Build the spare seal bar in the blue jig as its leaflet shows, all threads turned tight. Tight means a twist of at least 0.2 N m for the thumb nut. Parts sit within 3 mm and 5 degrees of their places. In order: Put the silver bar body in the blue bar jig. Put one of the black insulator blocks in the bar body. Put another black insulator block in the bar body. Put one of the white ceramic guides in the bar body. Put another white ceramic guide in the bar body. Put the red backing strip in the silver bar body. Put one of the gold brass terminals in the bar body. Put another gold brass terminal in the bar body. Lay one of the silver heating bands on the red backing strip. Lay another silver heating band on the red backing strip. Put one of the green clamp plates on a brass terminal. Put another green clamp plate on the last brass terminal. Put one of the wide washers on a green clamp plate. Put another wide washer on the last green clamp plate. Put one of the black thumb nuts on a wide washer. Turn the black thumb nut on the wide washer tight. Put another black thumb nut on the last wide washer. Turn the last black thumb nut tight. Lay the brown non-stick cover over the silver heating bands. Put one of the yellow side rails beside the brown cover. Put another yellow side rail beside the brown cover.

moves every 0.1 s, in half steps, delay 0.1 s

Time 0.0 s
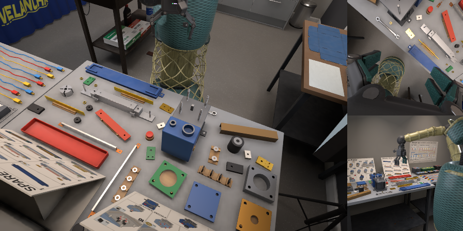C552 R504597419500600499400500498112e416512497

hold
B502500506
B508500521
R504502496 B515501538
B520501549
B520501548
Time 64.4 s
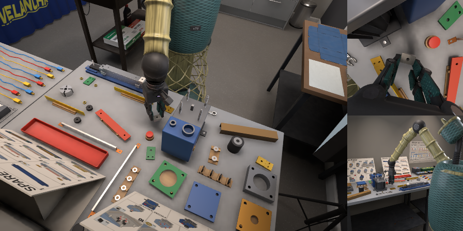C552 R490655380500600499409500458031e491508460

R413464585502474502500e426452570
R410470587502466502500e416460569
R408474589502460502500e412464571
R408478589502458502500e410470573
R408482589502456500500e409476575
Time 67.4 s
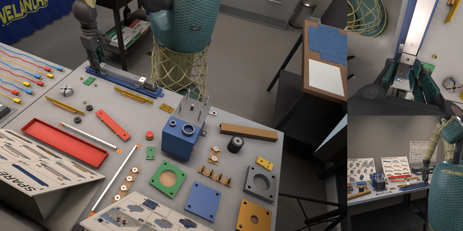C552 R420654447500600500460500409031e449491499

R500502500
hold
R500500500
hold
hold
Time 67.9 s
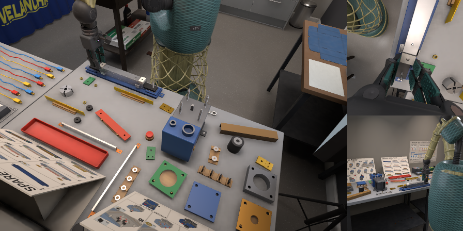C552 R420654447500600500460500409031e449491499

hold
R500500500500500500513
hold
hold
hold
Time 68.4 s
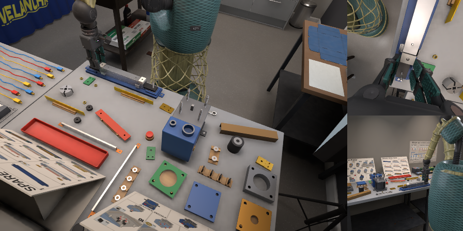C552 R420654447500600500460500408043e449491499

hold
R502490500
R502480500500500500508
R507464485
R515452461
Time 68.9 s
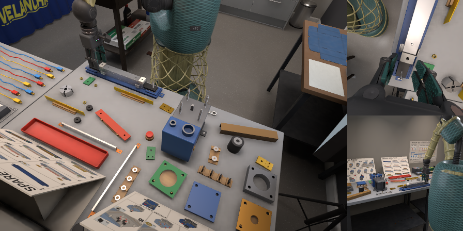C552 R420652447500600500460500408052e450490501

R526454432500502500500
R536468409500508500500
R541482395500512500500e541512441
R541492391500514500500e542518429
R541498391498516498500e536524425
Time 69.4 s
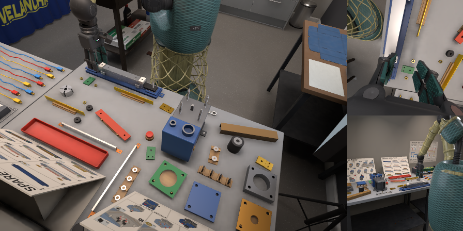C552 R428642427499600500455500411052e460490496

R541504391498518498500e536530425
R541510391498518500500e534534425
R541514391498518500500e535538423
R541518391498518500500
R539524393498516500500
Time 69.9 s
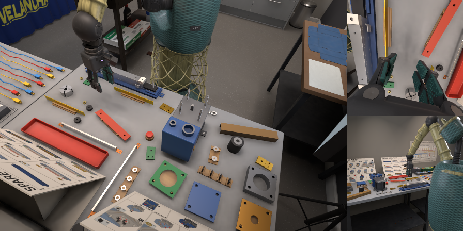C552 R439643398500600500441500419052e471498474

R539532397498512500500
R534538403498508500500
R529542420498506500500e515552437
R519544445e510544451
R510532471e503528470
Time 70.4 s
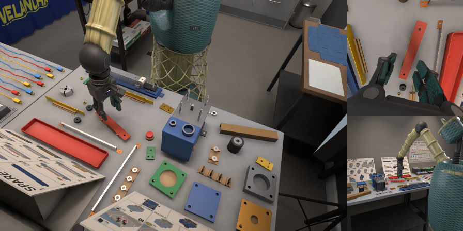C552 R449652371500600501433500426052e478512454

R503512490e497510488
R500500498e496500498
Re498498500
hold
hold
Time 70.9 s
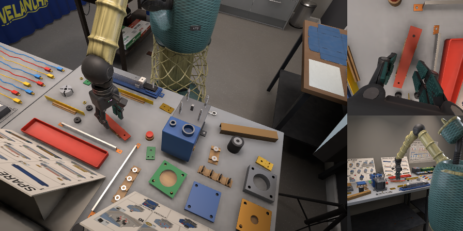C552 R450656367500600500433500426052e479516450

R498502502
R498514502
R498526500
R500530500
R500524500
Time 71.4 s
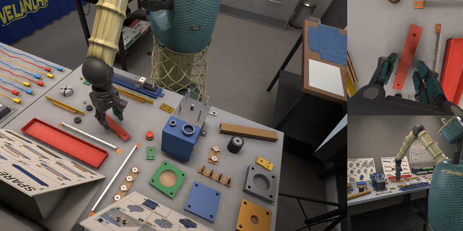C552 R450659367500600500433499426052e478517448

R500512502
hold
hold
R502500500500500500460
R502500500500500500460
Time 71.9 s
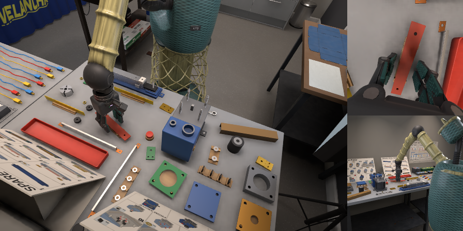C552 R450662367500600500433499426052e477519447

R500498500500500500460
R500498500500500500471
hold
hold
R501474512500498500500
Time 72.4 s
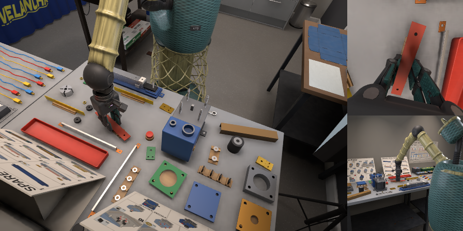C552 R450662367500600500433500426029e477519447

R499448530500496500500e507462541
R501436562500494500500e505446563
R501442588500490500500e498438576
R499454602500486500500e491438584
R499464608502482500500e489442583
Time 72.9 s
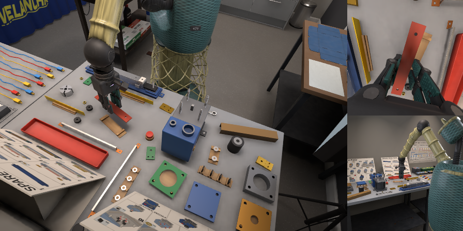C552 R450649382500600498438499422029e477508460

R501472612502480500500e487448583
R502478615502480500500e487454583
R500486616502482500500e485460581
R500492614502482500500e485464577
R501502610502484500500e486472565
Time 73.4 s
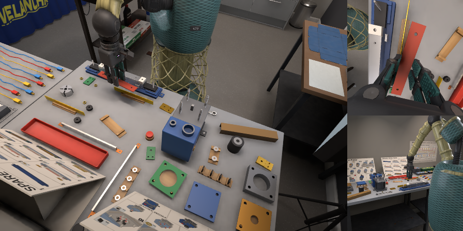C552 R450644413500600498452498412029e474494483

R501514602504488500500e488480551
R501526578504492500500e488492525
R500532552e490500503
R500522524e494502496
R501506508500500500500e498500496
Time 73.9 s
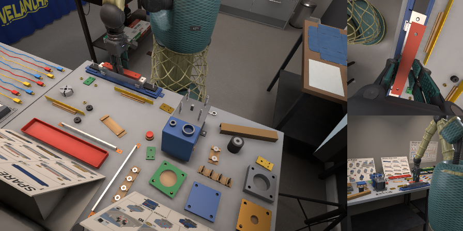C552 R450649434500600500460500408029e470489494

Re500500498
hold
R500502500
R500504498
R500506500
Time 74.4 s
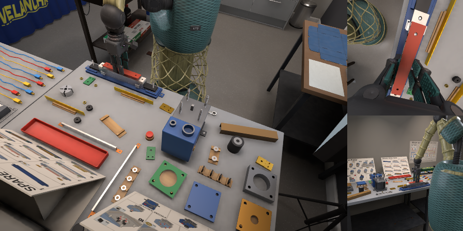C552 R450650434500600500460500409029e469489494

R500506500500498500500
R500508500
R500506500
R500506500
R502504500
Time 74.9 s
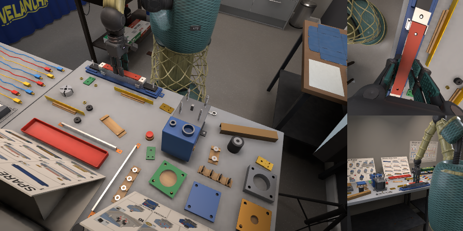C552 R450651434500600500460500408029e468490492

R500504500
R500502500
hold
hold
R500502500500500500513
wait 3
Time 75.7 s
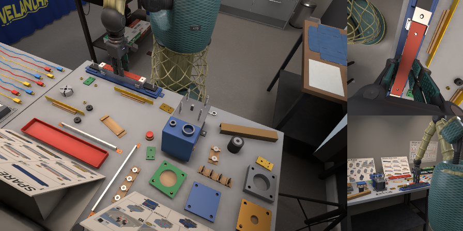C552 R450652434500600500460500408029e468490491

hold
hold
hold
hold
R502494500
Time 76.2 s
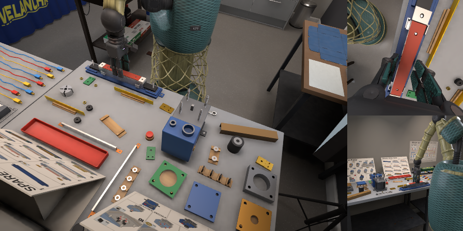C552 R450653434500600500460500408042e468490491

R500486500
R511474493500500500512
R528458480
R551454462500502500500
R575464446500504500500e564500499
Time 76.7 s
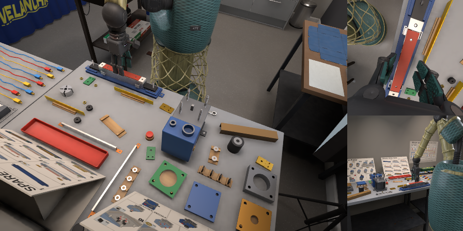C552 R454645431500600500460500408054e471489495

R586480437500506500500e568508480
R590494433500506500500e563514467
R590502431500506498500e558520459
R590510433500506498500e556524455
R590518433500506498500e556528453
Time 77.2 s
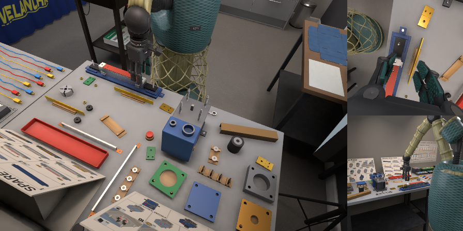C552 R477642413499600500455500410054e490491490

R590526435498506498500
R586534437498506498500
R577542442498506498500
R562548453
R543548469
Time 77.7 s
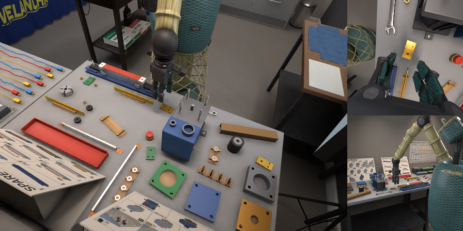C552 R499650397500600500451500413054e505500476

R523536484498502500500
R509518493
hold
R500500500500500498500
hold
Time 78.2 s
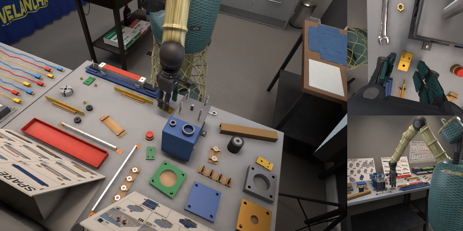C552 R504657393500600499450499413054e509506469

hold
R500518500
R500534502
R500540500e508520475
R500534500e508518479
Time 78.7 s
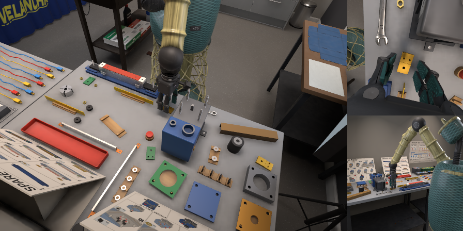C552 R504662393500600500450500413054e508507466

R502518500e503510488
Re500502496
hold
R500500502500500500460
R500500502500500500460
